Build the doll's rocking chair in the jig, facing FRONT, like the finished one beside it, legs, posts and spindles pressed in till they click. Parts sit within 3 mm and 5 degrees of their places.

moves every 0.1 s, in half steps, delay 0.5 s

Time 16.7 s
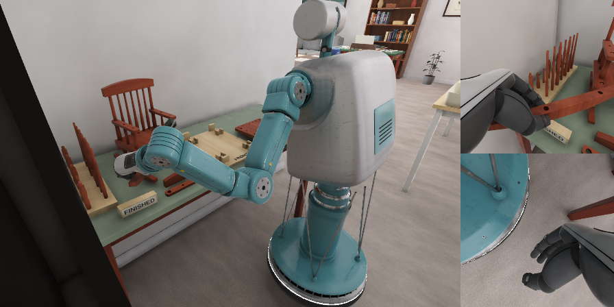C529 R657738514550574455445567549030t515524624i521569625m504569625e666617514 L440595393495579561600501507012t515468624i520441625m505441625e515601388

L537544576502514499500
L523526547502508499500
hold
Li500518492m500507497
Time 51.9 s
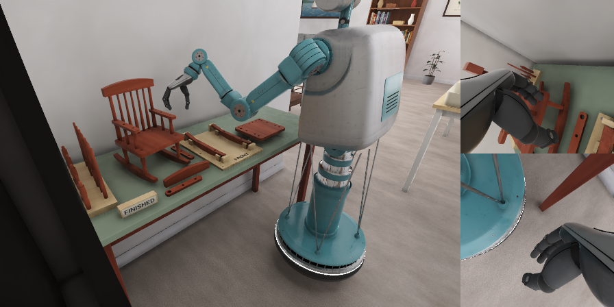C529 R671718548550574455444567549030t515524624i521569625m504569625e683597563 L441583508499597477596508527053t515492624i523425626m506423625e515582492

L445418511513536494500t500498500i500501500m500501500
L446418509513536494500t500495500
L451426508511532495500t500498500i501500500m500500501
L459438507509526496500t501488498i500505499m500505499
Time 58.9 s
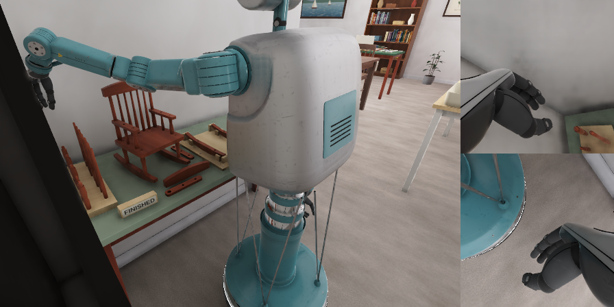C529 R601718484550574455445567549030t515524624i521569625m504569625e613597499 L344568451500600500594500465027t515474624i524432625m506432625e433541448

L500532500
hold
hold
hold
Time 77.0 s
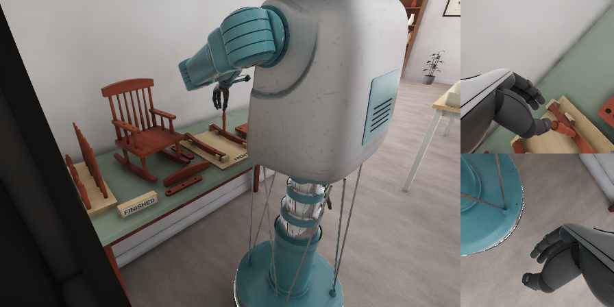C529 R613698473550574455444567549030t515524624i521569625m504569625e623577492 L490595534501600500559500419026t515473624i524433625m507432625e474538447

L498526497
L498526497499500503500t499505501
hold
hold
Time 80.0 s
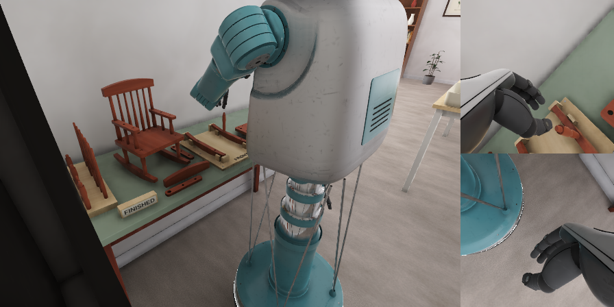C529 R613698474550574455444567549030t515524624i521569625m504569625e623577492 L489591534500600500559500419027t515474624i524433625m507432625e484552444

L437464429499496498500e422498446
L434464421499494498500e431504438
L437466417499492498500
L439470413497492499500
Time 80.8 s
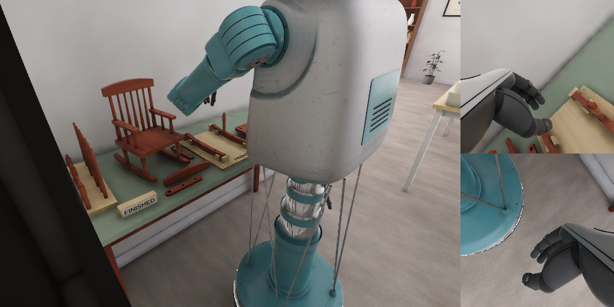C529 R613698474550574455444567549030t515524624i521569625m504569625e623577492 L475583519500600501561501421027t515474624i524433625m507432625e466552432

L447486403499484498500e466494417
L444486406499482498500e471492414
L442488407497482499500e476488415
L439488409498482501500e478484414
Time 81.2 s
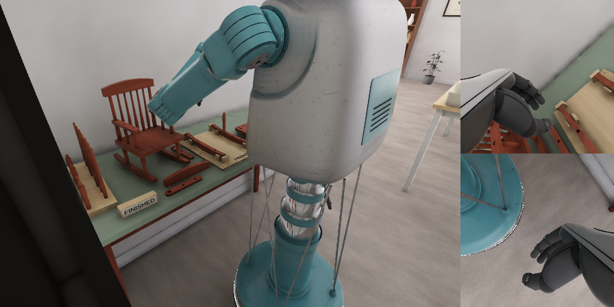C529 R613698473550574455444567549030t515524624i521569625m504569625e623577492 L463577500500600501567501426027t515474624i524433625m507432625e456554417

L435488411498482501500e481480412
L433490415499482498500e487474413
L430490417499482498500
L433492415500480500500
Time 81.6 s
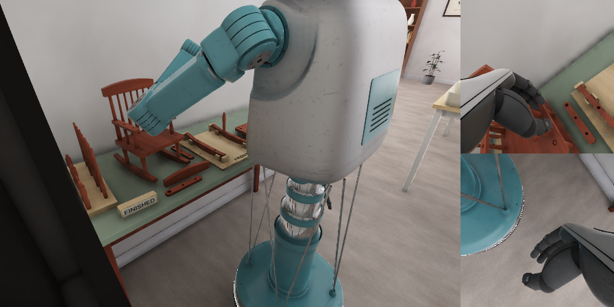C529 R613698474550574455444567549030t515524624i521569625m504569625e623577492 L451574480500600501575500434027t515474624i524433625m507432625e449554399

L436494413498478501500
L440496410498476501500
L442496407500474500500
L445496404500474500500
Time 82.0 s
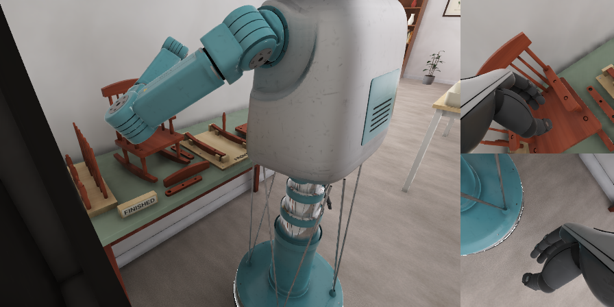C529 R613698474550574455444567549030t515524624i521569625m504569625e623577493 L438571461500600500583500445027t515474624i524433625m507432625e445550380

L447496403500472500500e513414418
L449500402500472500500
L450504404498472501500
L450514408498472501500
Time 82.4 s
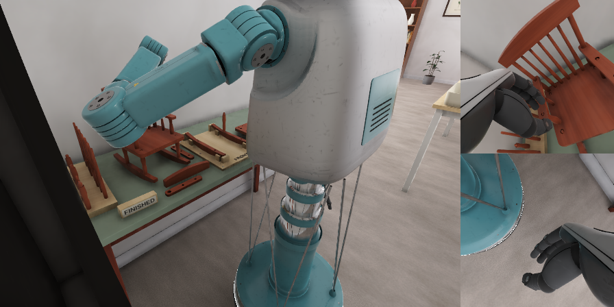C529 R613698473550574455444567549030t515524624i521569625m504569625e623577492 L424570443500600500591500458027t515474624i524433625m507432625e445542362

L450526411500474500500
L449544418500478500500
L450560427500480500500
L456578443500486500500
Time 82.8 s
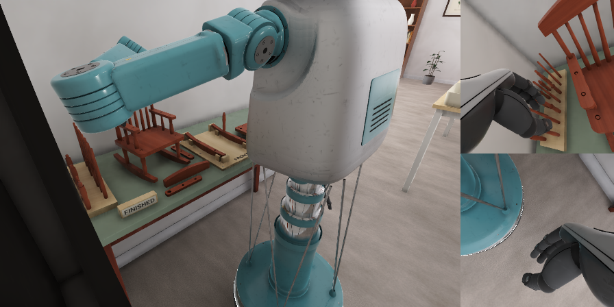C529 R613698473550574455444567549030t515524624i521569625m504569625e623577493 L412570423500600500597500477027t515474624i524433625m507432625e448524344

L463588457498490501500
L471580474
L480566484
L490538495501498502500
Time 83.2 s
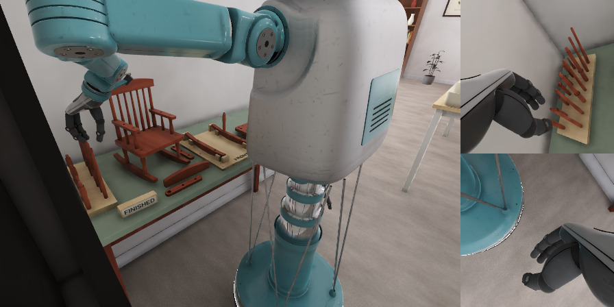C529 R613698474550574455444567549030t515524624i521569625m504569625e623577493 L402575404500600500600500495027t515474624i524433625m507432625e451499339

hold
hold
hold
hold
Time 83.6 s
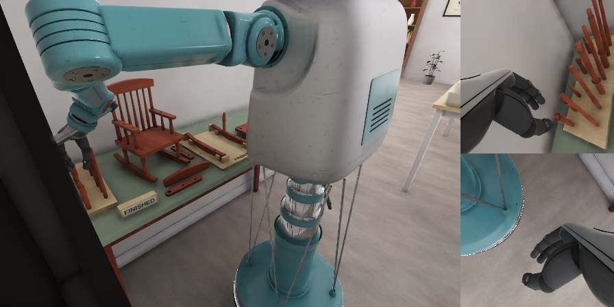C529 R613698473550574455444567549030t515524624i521569625m504569625e623577493 L394592395501600499600499503027t515474624i524433625m507432625e450509339

L499518503500502500500
L500536504
L499546503
L498544501
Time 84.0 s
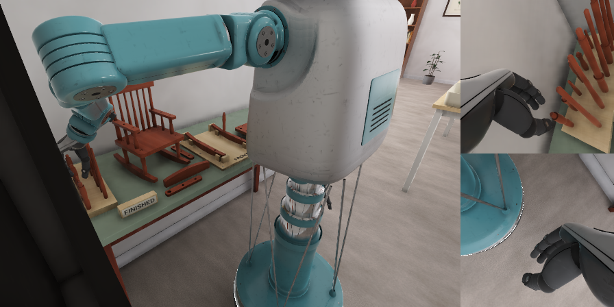C529 R613698474550574455444567549030t515524624i521569625m504569625e623577493 L392597394500600500600500504027t515474624i524433625m507432625e450514339

L500544500
L500540500
L500526500
hold
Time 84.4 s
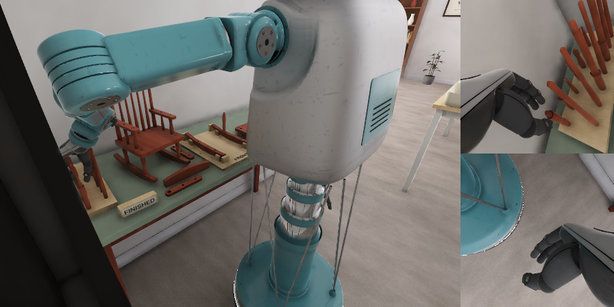C529 R613698474550574455444567549030t515524624i521569625m504569625e623577493 L392602395500600500600500503027t515474624i524433625m507432625e450517339

hold
Lt500497500i500501501m500503500
Lt500495500i500503501m500505500
Lt500495500i500504500m500505500
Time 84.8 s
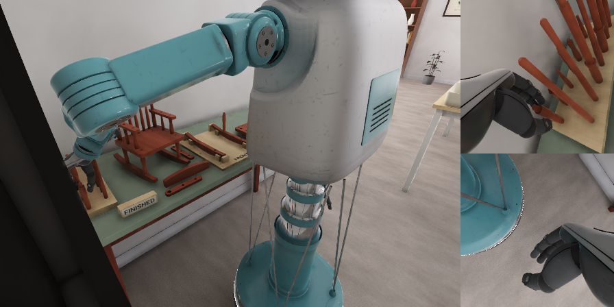C529 R613698473550574455444567549030t515524624i521569625m504569625e623577493 L392610395500600500600500503027t515474624i524433625m507432625e451526340

Lt500495500i500506500m500505500
Lt500496500i500506500m500505500
Lt500496500i500505500m500505500
Lt500496500i500506500m500505500
Lt500499499i500502499m500501499
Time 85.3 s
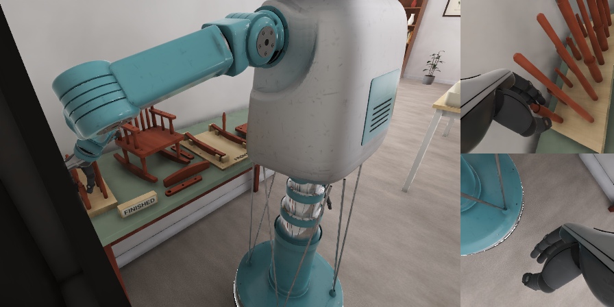C529 R613698474550574455444567549030t515524624i521569625m504569625e623577493 L392611395500600500600500503021t515471624i524434626m507436625e451527341

Lt500495498i500503498m500502498
Lt501490497i499504498m499503498
Lt501489497
Li499505499m500504499
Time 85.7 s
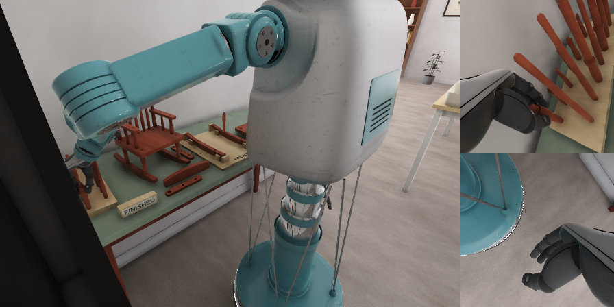C529 R613698474550574455444567549030t515524624i521569625m504569625e623577493 L392611395500600500600500503012t515467625i524440626m507441626e451527341

Li499506498
hold
hold
hold
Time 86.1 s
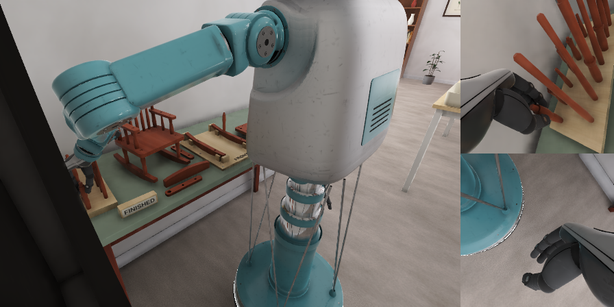C529 R613698473550574455444567549030t515524624i521569625m504569625e623577493 L392611395500600500600500503010t515466624i524441625m506442625e451527341

Le506514498
L501500502e516528492
Le521536491
Le524544494
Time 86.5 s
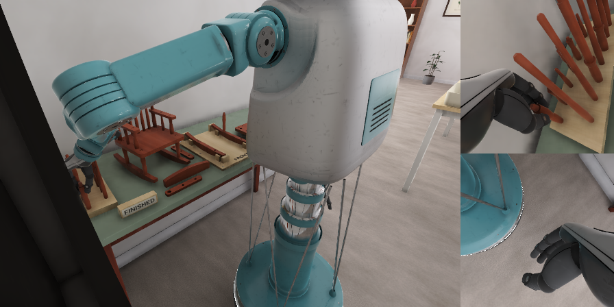C529 R613698473550574455444567549030t515524624i521569625m504569625e623577493 L392611395500600500600500504009t515466624i524441625m507442625e451527341

Le530552495
Le534558497
Le535562503
Le537564509
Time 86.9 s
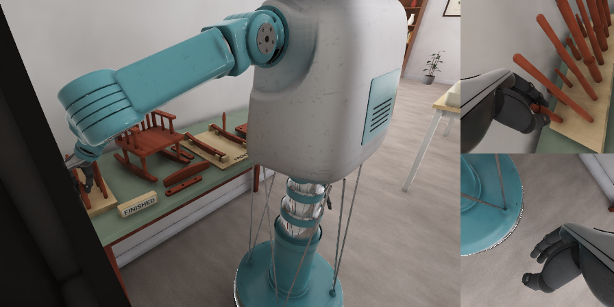C529 R613698473550574455444567549030t515524624i521569625m504569625e623577492 L392611395500600500600500503009t515466624i524441625m507442625e452530340

Le531552511
L502502499
hold
L500500500
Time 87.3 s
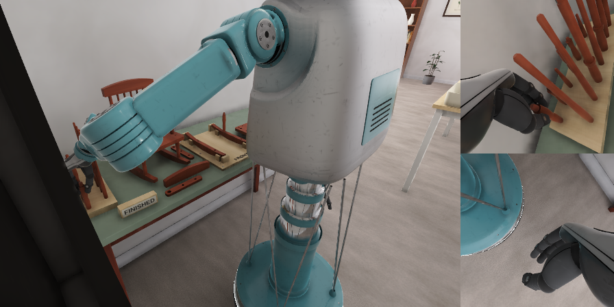C529 R613698473550574455444567549030t515524624i521569625m504569625e623577492 L392611395500600500600500503009t515466624i524441625m507442625e458540339

hold
hold
L501478502
L504452502500502500500
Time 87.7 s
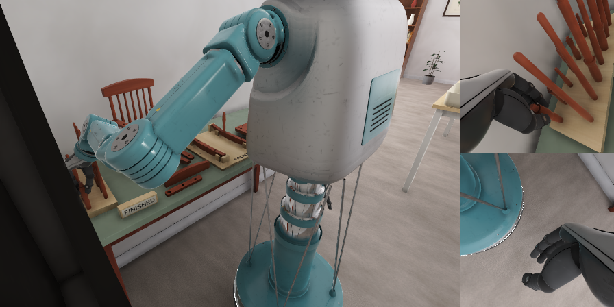C529 R613698474550574455444567549030t515524624i521569625m504569625e623577492 L392611395500600500600500504009t515466624i524441625m507442625e464550340

L516432502
L533426503500504500500
L560444509498506501500
L586470511498510501500
L600498514500512500500
L604518521500514500500
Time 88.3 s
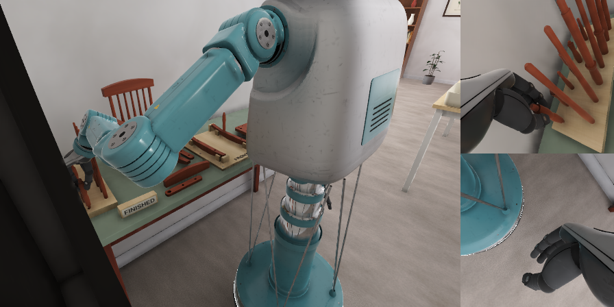C529 R613698473550574455444567549030t515524624i521569625m504569625e623577492 L392606395500600500600500503009t515466624i524441625m507442625e464548339

L601522535498516501500
L595518551498518501500e514516503
L583508570500522500500
L572502582500524500500
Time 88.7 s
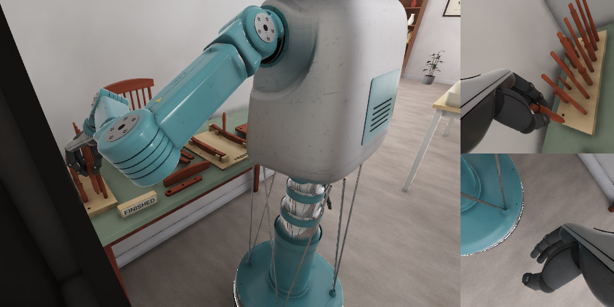C529 R613698474550574455444567549030t515524624i521569625m504569625e623577492 L404594396499600500600501498009t515466624i524441625m507442625e468544333

L561494591499526503500
L553490597499526503500
L545486599501526502500
L542484602501528502500
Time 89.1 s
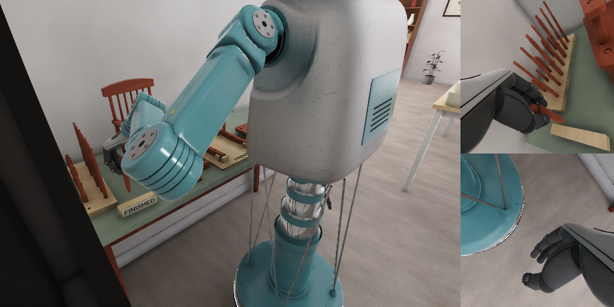C529 R613698473550574455444567549030t515524624i521569625m504569625e623577492 L425598403497600499599503487009t515466624i524441625m507442625e475548330

L544484600501528502500
L549484597501528502500
L555482593502528503500
L560482590502528503500e498530585
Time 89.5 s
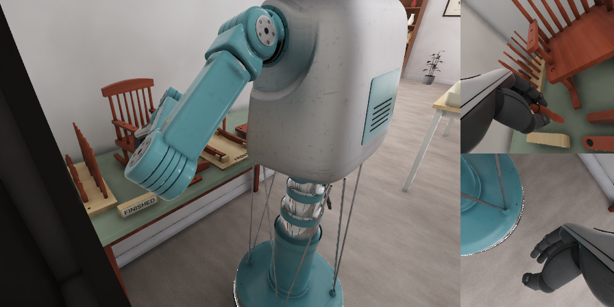C529 R613698473550574455444567549030t515524624i521569625m504569625e622577492 L439597422495600499595505469009t515466624i524441625m507442625e471557341

L569482584502528503500e501526583
L576484580501528502500e509522580
L583484573503528501500e517520575
L587484565504528502500e521518570
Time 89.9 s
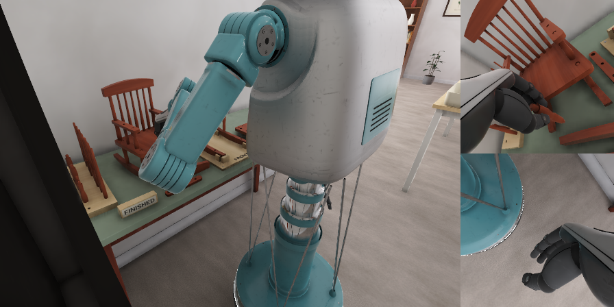C529 R613698474550574455444567549030t515524624i521569625m504569625e622577492 L449594443493600501587506451009t515466624i524441625m507442625e468568360

L590488561502528503500e525516567
L591494560501526502500e529512567
L591502560503524501500t502491497i498506498e534510564
L589510564503520501500e537510562
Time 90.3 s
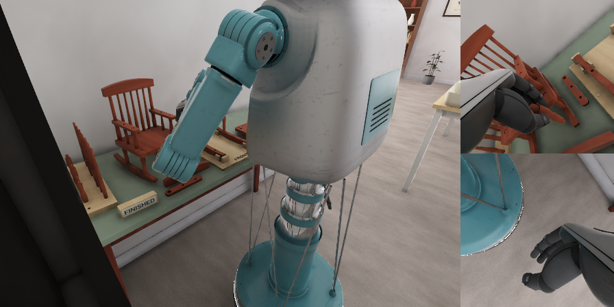C529 R613698474550574455444567549030t515524624i521569625m504569625e623577492 L463590461491600503575509434009t515466624i524441625m507442625e469574378

L584518567503516501500
L581526569502514499500
L575534571502512499500
L569538570
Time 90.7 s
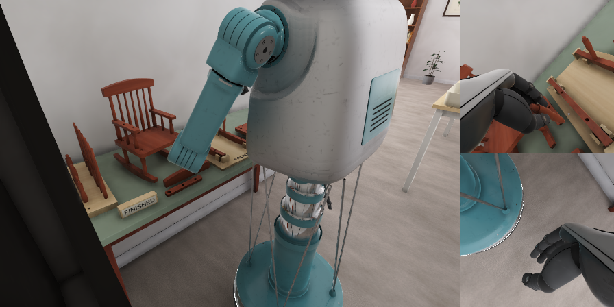C529 R613698474550574455444567549030t515524624i521569625m504569625e623577492 L482587474490599507560511421009t515466624i524441625m507442625e475577393

L556538561500504500500
L542532547e526494533
L522520526
L505508508502500499500
